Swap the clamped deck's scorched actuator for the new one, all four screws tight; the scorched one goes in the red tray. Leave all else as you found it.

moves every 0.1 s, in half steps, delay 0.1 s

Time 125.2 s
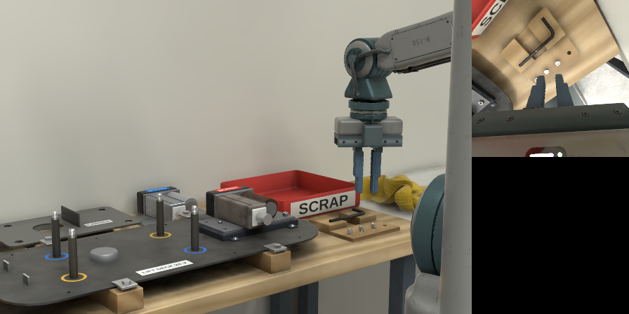C511 R559577580500600500600500493016e611503511

R418492470500616500500e433452491
R414496467500616500500e428456492
R413498465500616500500e424460491
R413498465500614500500e422462491
R418506470500612500500e426470494
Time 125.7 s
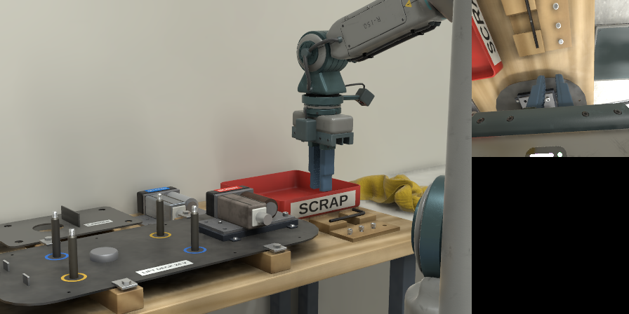C511 R537575572500600500544500410016e593490508

R431516474500608500500e434480497
R452526482498590500500
R475530490500566500500
R492526497500540500500
hold
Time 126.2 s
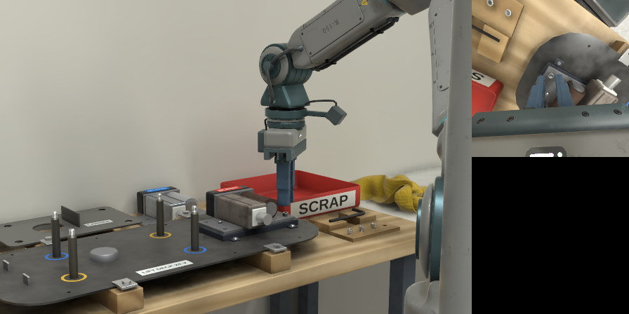C511 R524581567501600500467500406016e577485507

R500504500500504502500
R500500500
hold
R500502500500498500497
R502508498
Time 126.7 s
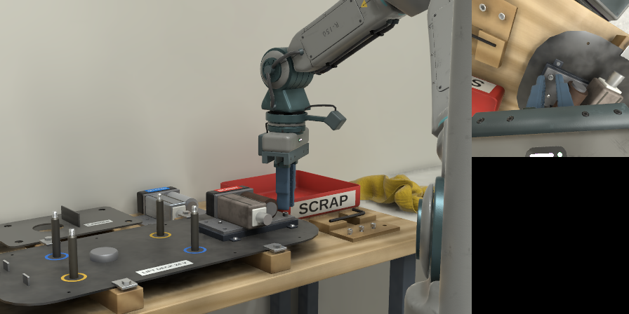C511 R524582567500600500463500407015e577485507

R502512498
R500510498
R500508500
R500506500
R500504500500500500487
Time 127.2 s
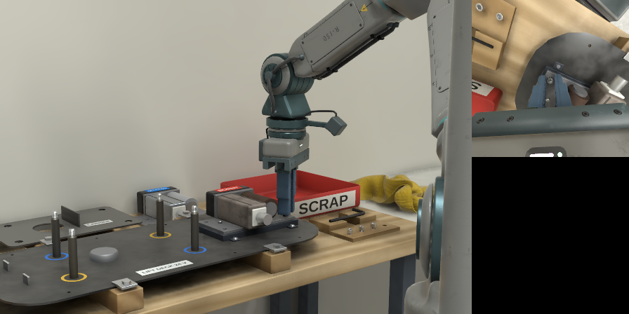C511 R524584566500600500463500407013e577486508

hold
hold
hold
R500500500500474500500
R500500500500426500500
R500500500500392500500e535524518
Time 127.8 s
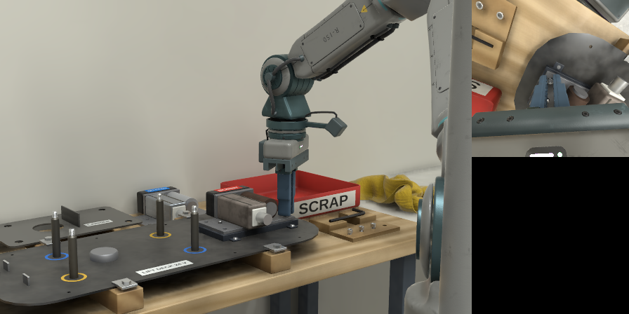C511 R524584566500600500470500405009e577486509

R500500500500380500500
R500500500500378500500
R500500500500376500500e541534523
R500500500500376502500
R500500498498378502500
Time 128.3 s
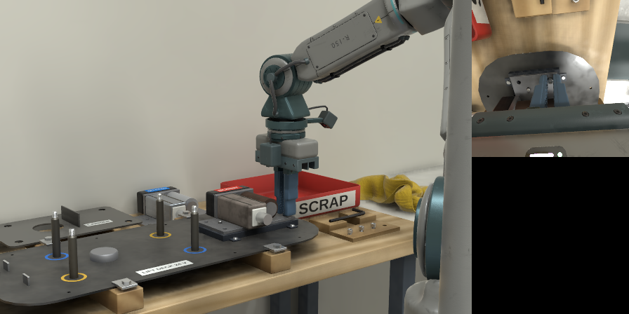C511 R524584567501600501569500427009e586493514

R500500498500378500500
R500500498500378500500e532542524
R500500498500378500500
R500500498498378500500
R500500498498376500500
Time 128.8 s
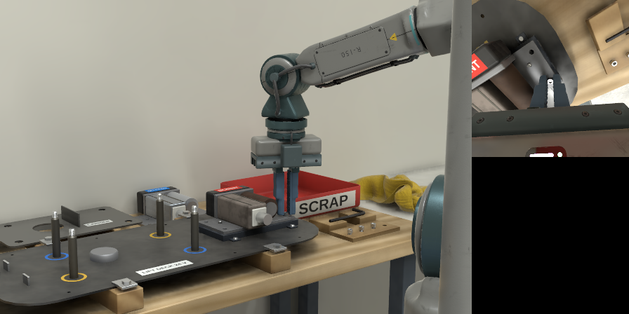C511 R524584567500600501595500530009e595503519

R500502498498376500500e523546520
R500502498500378502500
R500502500500378502500
R502502500500376500500e515544517
R502502500498376500500
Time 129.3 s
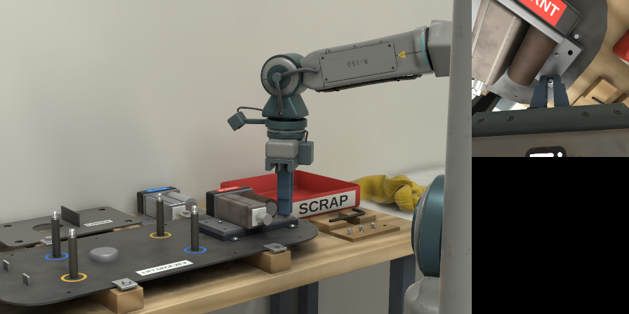C511 R524584567500600501514500599009e600514524

R502502500498378500500
R502502502500378500500e508540515
R500502502500378500500
R500502502500378502500
R500502502500376502500e504534511
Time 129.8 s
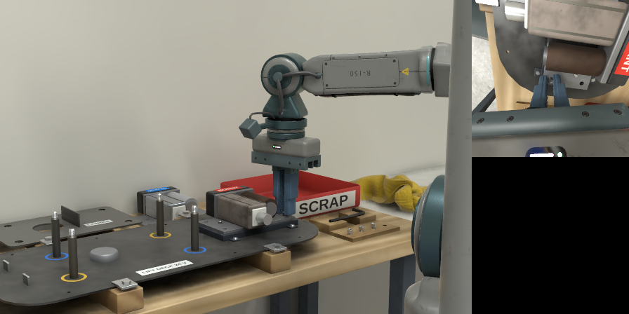C511 R524584567500600500417500556009e603524528

R499502504500376500500
R499502504502378500500e502534511
R499502504502378502500
R499502504502430502500
R499502504500526500500
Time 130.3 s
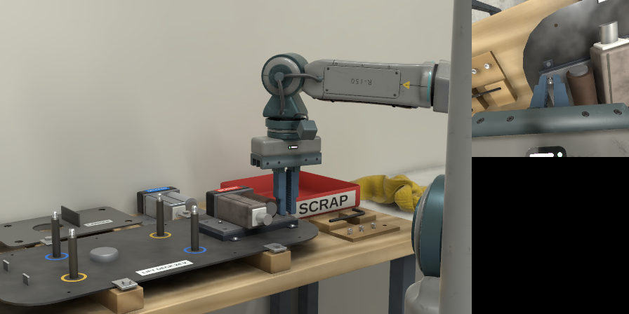C511 R525584567500600500414500449009e604533530

R499502504500596498510e497480495
R499502504502622498504
R500502502502626498500e497472491
R498498498500624500500
R498500500500622500500
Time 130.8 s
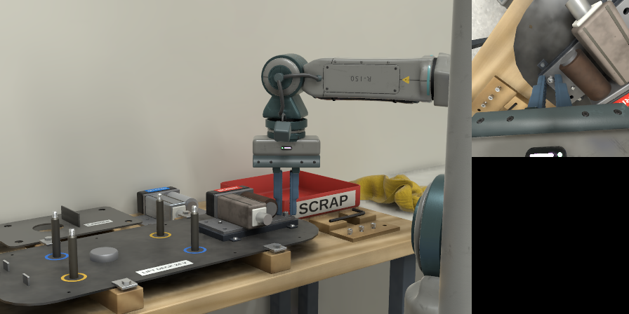C511 R525584567500600500401500516013e604528529

R500500500500624500500e496464487
R500498498500624500500
R500498500500622500500e492464486
R500498500500622498500
R500500500500624498500e488462486
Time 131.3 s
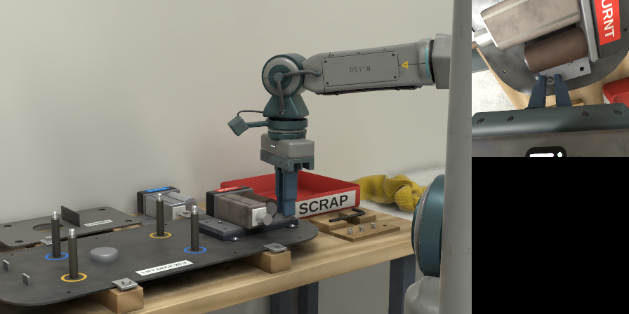C511 R524584567500600500472500596013e602518526

R500500500500624500500
R500500500500622500500
R500498500500622500500e483460481
R500498498500622498500
R502500498500624498500
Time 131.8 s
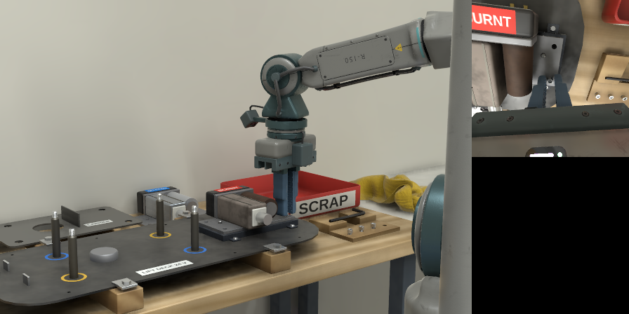C511 R524584567500600500574500567013e598508522

R500500500502624500500e475460480
R500498500502622500500
R502498500500622500500
R500498500500622500500
R500500500500622500500e467466482
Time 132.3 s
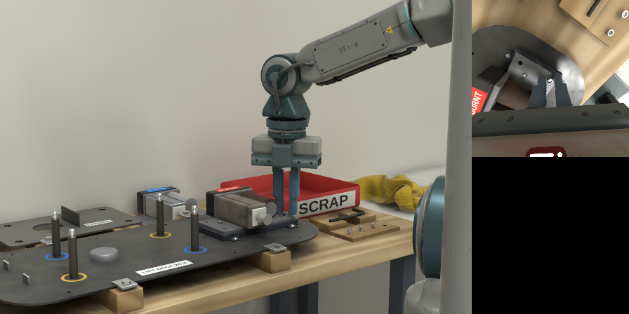C511 R524584566500600500593500462013e590497516

R500500500500622500500
R500500500500624500500
R500498498500624500500
R500498500500622500500e465478482
R500500500500594500500
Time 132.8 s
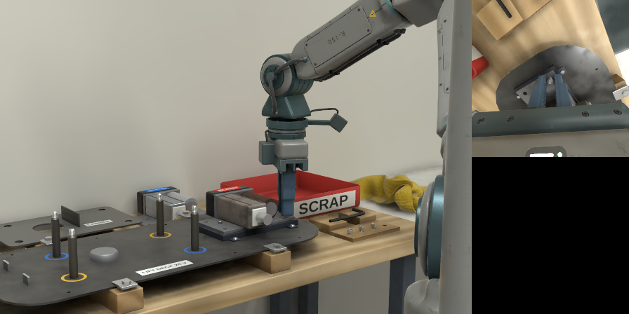C511 R524584566500600500505500400013e580488510

R500500500498548500500
hold
hold
hold
R500500500500500500487
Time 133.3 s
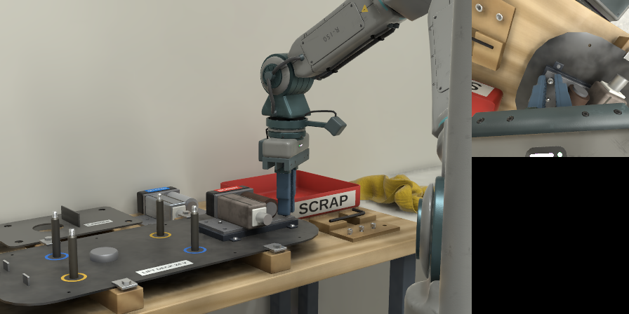C511 R524584566500600500463500407013e577486509

hold
hold
hold
R500500500500472500500
R500500500500424500500
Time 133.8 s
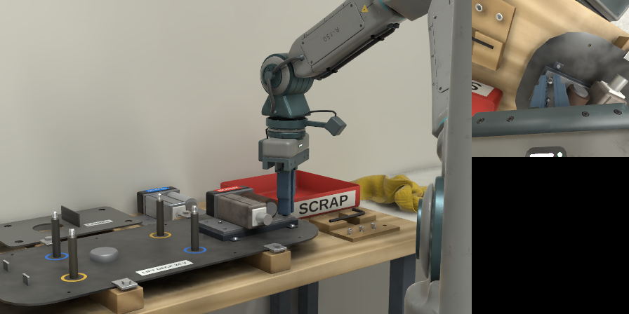C511 R524584566500600500464500407009e577486509

R500500500500390500500
R500500500500380500500e541530521
R500502500500378502500
R500502500500378502500
R500502500500378500500
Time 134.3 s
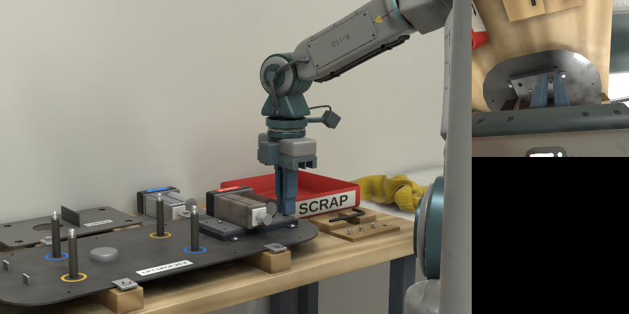C511 R524584567500600500560500420009e585492513

R500502500500378500500e534538524
R500502500500376500500
R500502500500376502500
R500502498500378500500e530546523
R500502498500378500500
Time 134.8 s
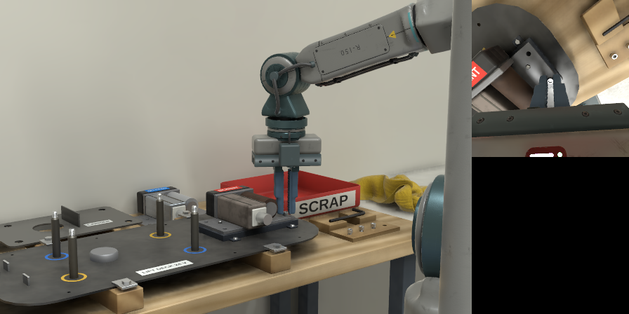C511 R524584567500600500598500519009e594501518

R500504500498378500500
R500504500498376500500
R500504500500376500500e521546520
R500504500500378502500
R500504500498378502500
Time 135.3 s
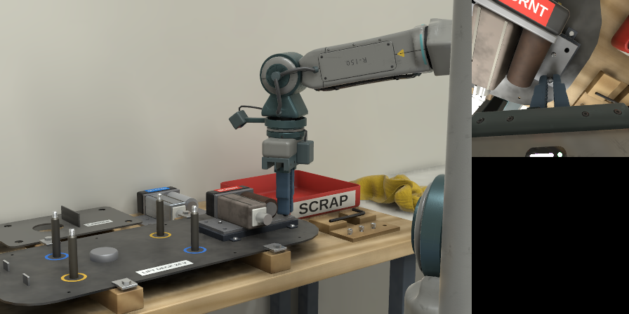C511 R524584567500600501525499597009e600512524

R500504500500376500500e511542516
R500504502500376500500
R500504502500378500500
R500504502500378500500e506540513
R500504502500376500500
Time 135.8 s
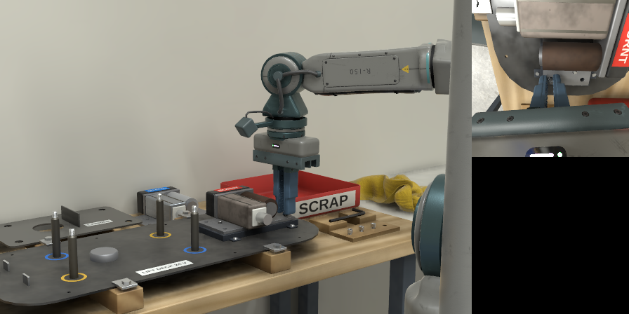C511 R524583567500600500424500565009e603522527

R500504502500376502500
R499506504500378502500e504536511
R499506504500378500500
R499506504500378500500e500532510
hold
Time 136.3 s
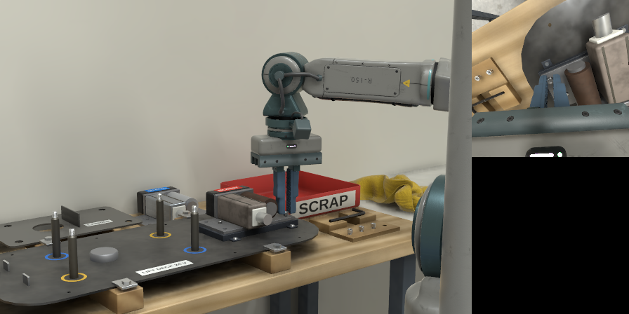C511 R525583567500600500409500459009e604531530

R497506504502526500500
R497506504502596500510e499480494
R500506502500622500505
R500504500500624500500e497472491
R500498498500624498500
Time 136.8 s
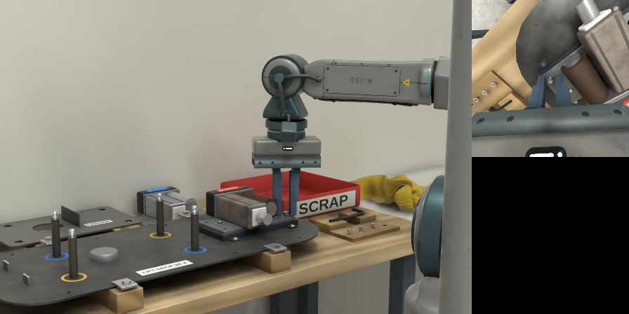C511 R525584567500600500400500505013e604530530

R498500498500624500500e495470491
R500498500500624500500
R500498500500622500500
R500500500500622500500e490462486
R500500500500622500500
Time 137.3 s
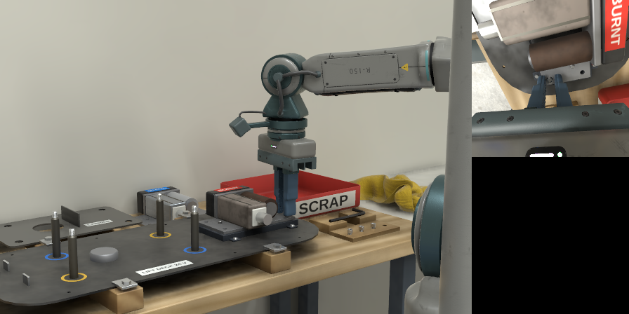C511 R524584567500600500461500592013e602521527

R500500500500624500500e488462486
R500498500500624500500
R500500500500622500500e484462485
R500498500500622498500
R500498500500624498500e479460482
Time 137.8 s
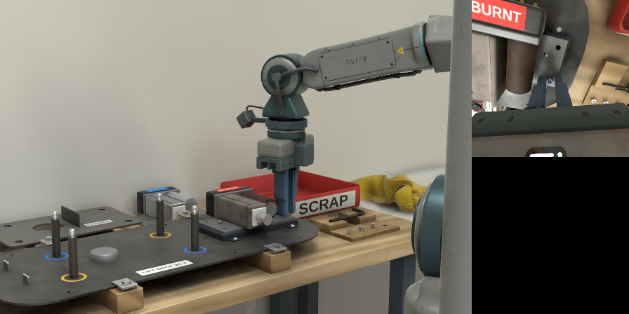C511 R524584567500600500566500575013e599511523

R500498500500624500500
R500500500500622500500
R500500500500622500500e473460479
R500500500500622500500
R502500498500622500500
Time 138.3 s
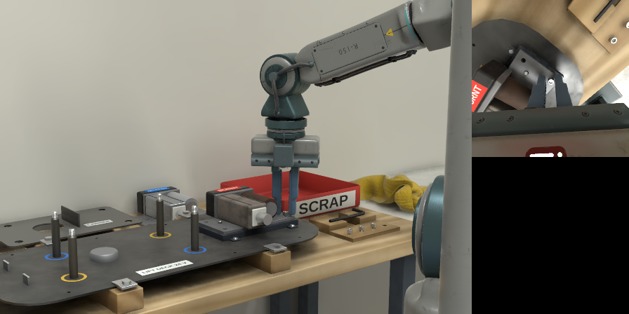C511 R524584567500600500596500473013e592500518

R500498500500624498500e467464480
R500498500500624498500
R500500500500622500500
R498500498500622500500
R500498500500622500500e465476480
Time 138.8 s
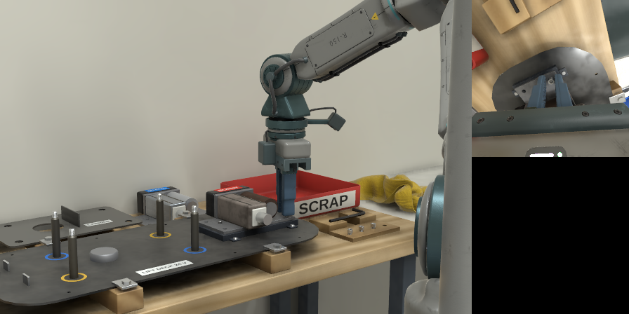C511 R524584567500600500517500401013e583490512

R500498502500568500487
R500500500500474500500
R502500502500404500500
R502500502500380500500
R502500502500376500500e543534523
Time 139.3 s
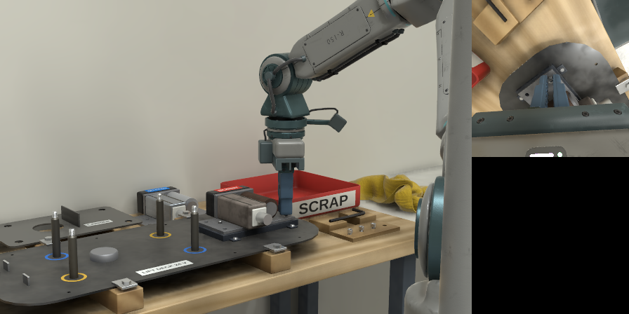C511 R524584566500600500518500402008e581489511

R502500502500374500500
R500502502500374502500
R500502502500376502500
R500502502500376502500e537542522
R500502502502376502500
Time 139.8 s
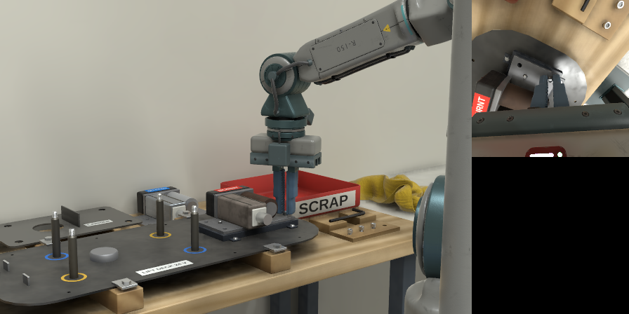C511 R524584566500600499596499474008e590497516

R500502502502374502500e533546522
R500502502502374500500
R500502502500376500500
R500502502500376502500e523548522
R500502502500376502500
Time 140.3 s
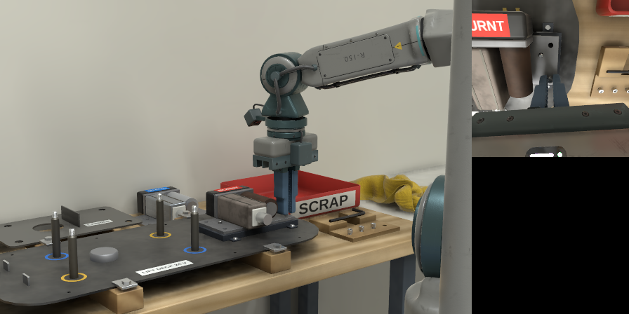C511 R524584567501600500565500576008e598508522

R500502502500376502500
R500502502500374502500e515546517
R498502502500374502500
R498502502500376502500
R498502502500376502500e509542516
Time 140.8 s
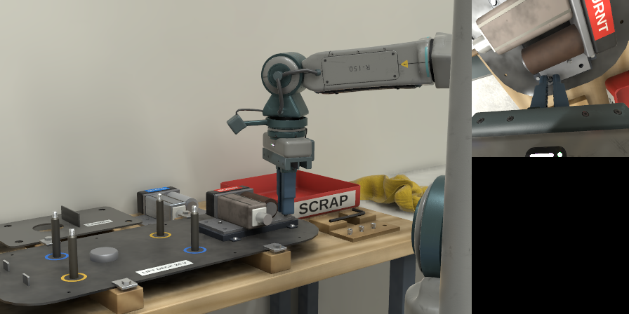C511 R525583567500600500460500592008e602519526

R498502502500376502500
R498502502500374502500e506540513
R498502502500374502500
R498502502500376502500e502536511
R500502502502376502500
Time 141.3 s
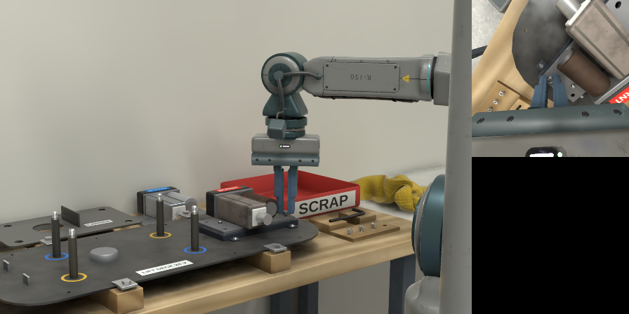C511 R524583567500600499400500503008e604528529

R500502502502376502500e503532509
R500502502500402500500
R500502502500450500500
hold
hold
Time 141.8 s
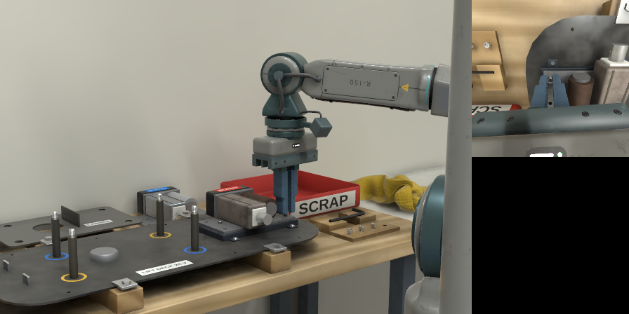C511 R524583567500600499426500433008e604534531

R500502502502548500510e502496498
R500502502502598500505
R500502500500622500500
R500500500500622500500e499474492
R500500500500622500500
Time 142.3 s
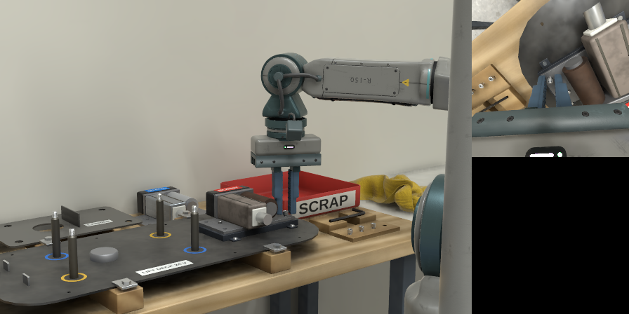C511 R524584567500600500400500494013e604531530

R500500500500624500500
R500498498500624500500e496466489
R500498500500622500500
R500500500500622500500e492468488
R500500500500624498500
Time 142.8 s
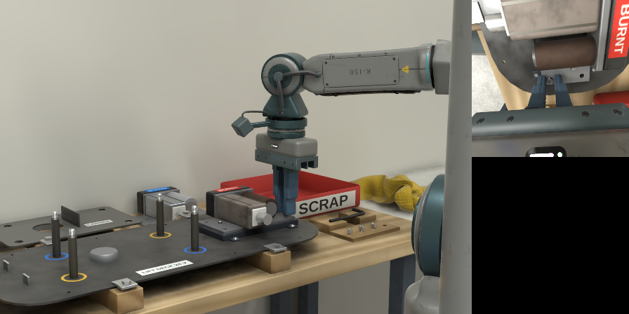C511 R524584567500600500451500587013e603522527

R500500500500624500500
R500498500500622500500e490462486
R500498500500622500500
R500500500500624500500
R500500500500624498500e483460481
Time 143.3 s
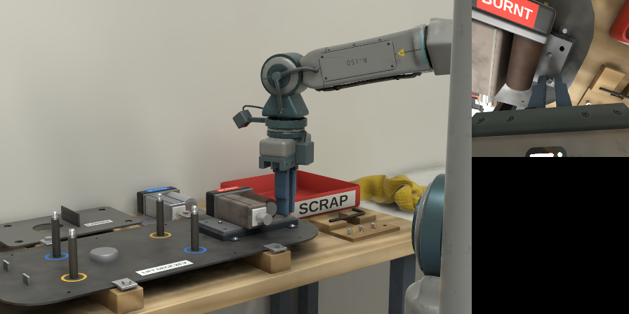C511 R524584567500600500557500582013e600512524

R502498500500622498500
R500498500500622500500
R500498498500622500500e477460480
R500500500500624500500
R500500502500624500500
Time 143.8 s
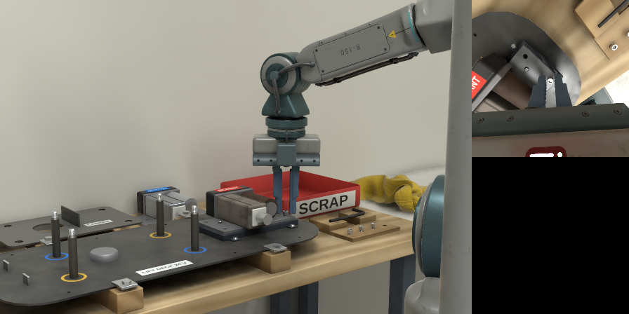C511 R524584567500600500599500484013e594501518

R500498500500622498500e467464478
R500498500500622498500
R500500500500622500500
R500498500500622500500e465468480
R500498498500622500500
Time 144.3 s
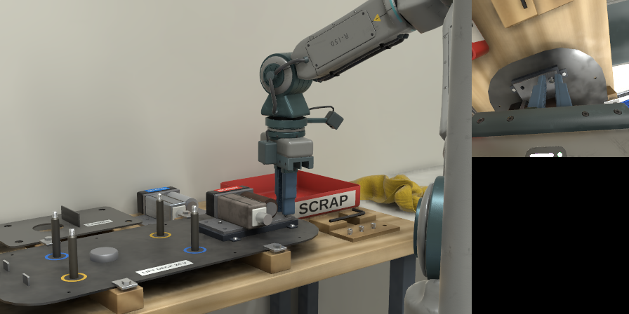C511 R524584567500600500528500404013e585491513

R500500500500614500487
R500500500500574500500
hold
R500500502500504500500
R500500502500492500500
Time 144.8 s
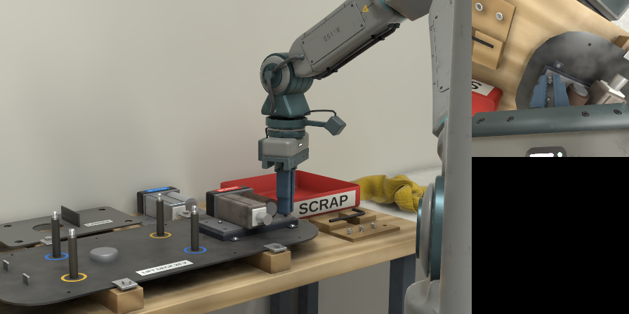C511 R524584566500600500462500407009e578486509

R500500502500448500500e520514512
R500500502500404500500
R502500500500382500500
R502500502500376500500e541532521
R502500502500376500500
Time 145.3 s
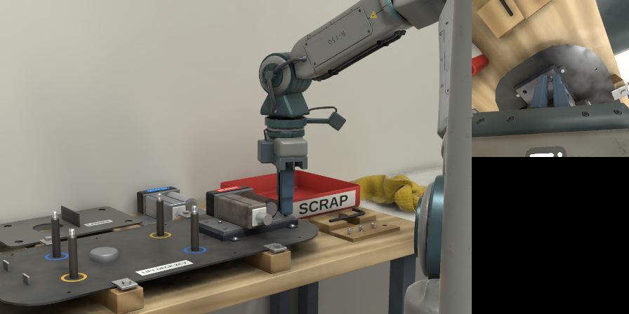C511 R524584566500600500530500404008e583490512

R502500502500378502500
R502500502502378502500e539540523
R500500502502376502500
R500500502502376500500
R499502504500376500500
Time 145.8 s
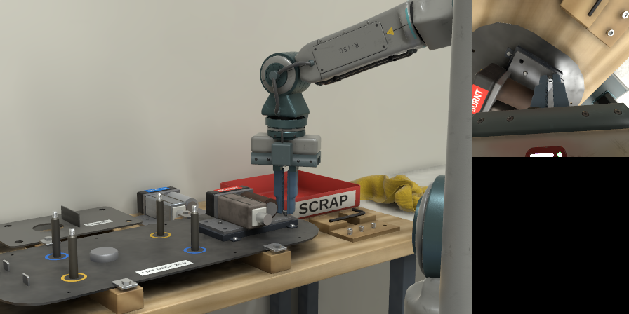C511 R524583566500600500599500486008e592499517

R499502504500376502500e529546523
R499502504500378502500
R499502504502378502500e523546520
R499502504502376502500
R497502504502376502500
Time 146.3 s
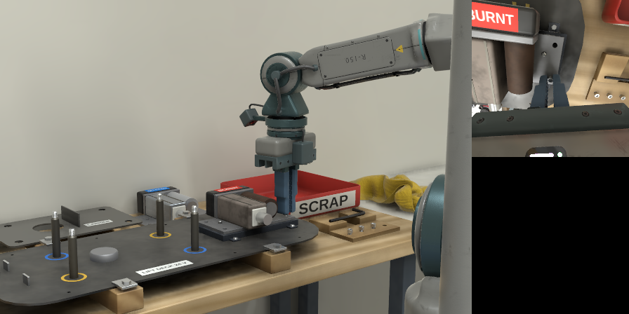C511 R525583567500600500556500583008e599510523

R498502502500376502500e515544517
R498502502500376502500
R498502502500376502500e511544516
R498502502500378502500
R498502502500378502500e508540514
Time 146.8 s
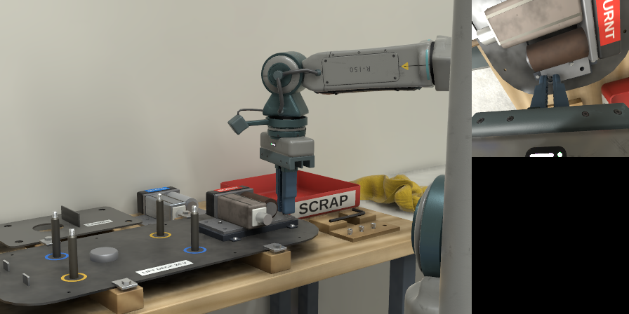C511 R525583567500600500449500586008e602521527

R498502502500376502500
R498502502500376502500e506538511
R498502502502376500500
R498502500502376500500e502534511
R498502500500376502500
